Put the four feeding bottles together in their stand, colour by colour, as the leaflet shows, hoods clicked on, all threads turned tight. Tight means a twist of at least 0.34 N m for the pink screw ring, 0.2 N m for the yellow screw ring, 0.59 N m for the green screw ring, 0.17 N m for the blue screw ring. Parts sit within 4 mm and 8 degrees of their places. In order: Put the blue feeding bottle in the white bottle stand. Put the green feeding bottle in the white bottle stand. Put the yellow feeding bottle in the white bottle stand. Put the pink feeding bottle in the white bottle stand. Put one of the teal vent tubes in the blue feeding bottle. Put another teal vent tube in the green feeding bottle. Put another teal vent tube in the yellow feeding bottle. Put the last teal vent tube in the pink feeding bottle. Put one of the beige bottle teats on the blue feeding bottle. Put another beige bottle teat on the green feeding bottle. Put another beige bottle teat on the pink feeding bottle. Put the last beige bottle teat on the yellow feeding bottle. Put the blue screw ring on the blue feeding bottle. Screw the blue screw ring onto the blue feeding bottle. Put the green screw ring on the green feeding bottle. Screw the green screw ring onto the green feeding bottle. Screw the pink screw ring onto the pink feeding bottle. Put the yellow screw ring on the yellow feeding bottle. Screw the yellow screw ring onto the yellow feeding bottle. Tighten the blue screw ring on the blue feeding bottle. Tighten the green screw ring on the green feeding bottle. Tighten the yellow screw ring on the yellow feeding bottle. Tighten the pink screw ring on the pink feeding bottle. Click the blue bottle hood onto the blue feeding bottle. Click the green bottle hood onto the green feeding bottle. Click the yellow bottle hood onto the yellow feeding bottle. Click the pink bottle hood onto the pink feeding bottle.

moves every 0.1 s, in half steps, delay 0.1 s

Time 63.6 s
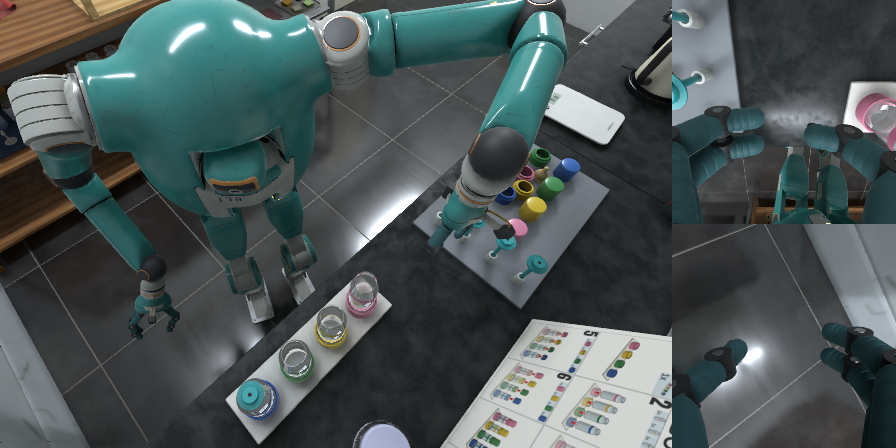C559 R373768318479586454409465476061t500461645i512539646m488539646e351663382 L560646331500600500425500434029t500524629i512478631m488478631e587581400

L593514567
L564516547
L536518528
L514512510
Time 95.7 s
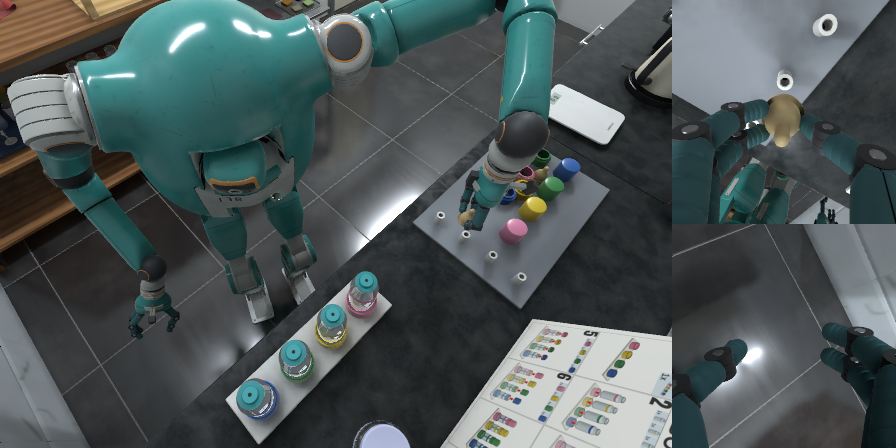C559 R373768318479586454409465476061t500461645i512539646m488539646e351663382 L573655346500600500478500402024t500521646i512480647m488481647e584577417

L399458419e513518390
L399466421500500502500
L399470421
L401470423
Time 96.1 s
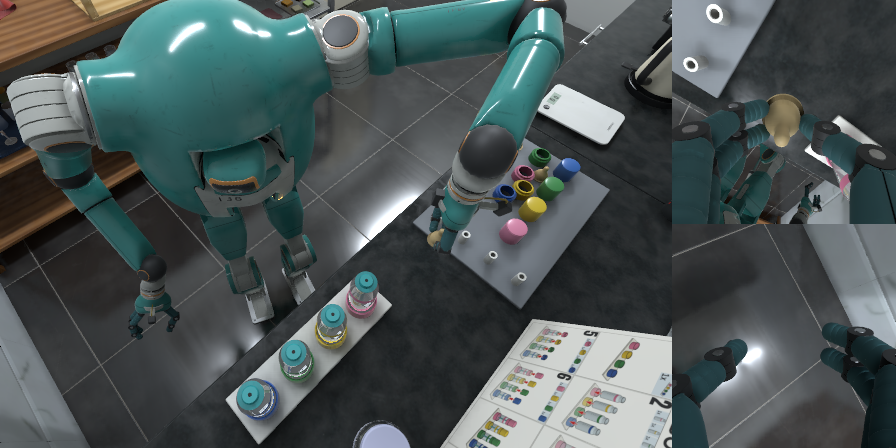C559 R373768318479586454409465476061t500461645i512539646m488539646e351663382 L550645327500600500478500402023t500521646i512480647m488481647e587582387

L401470421
L399476419e455500376
L397486419
L399494421
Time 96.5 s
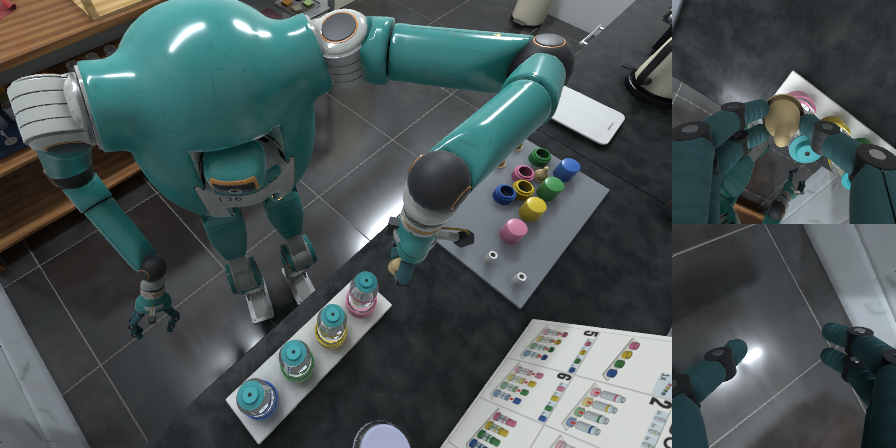C559 R373768318479586454409465476061t500461645i512539646m488539646e351663382 L531640311500600500478500402023t500520646i512480647m488481647e580583366

L399498421
L399500421500500502500
L397500421
L397500421
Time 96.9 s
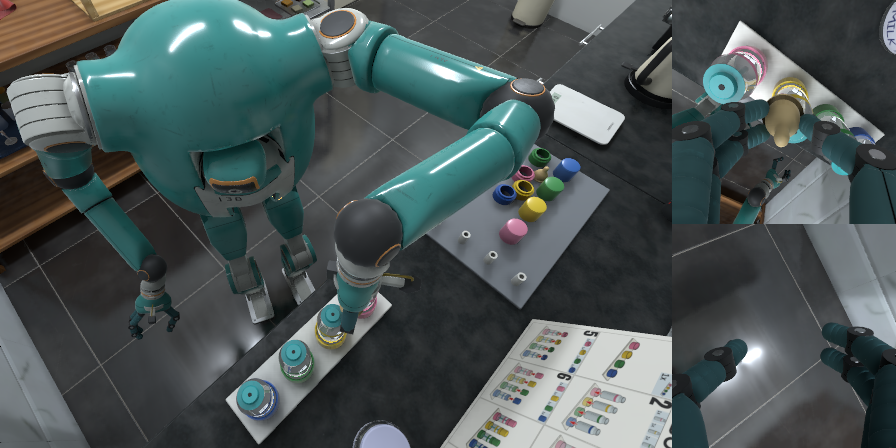C559 R373768318479586454409465476061t500461645i512539646m488539646e351663382 L509639293500600501478501402023t500520646i512480647m488481647e564585341

L399498419
L399498419
L405500425
L417502433
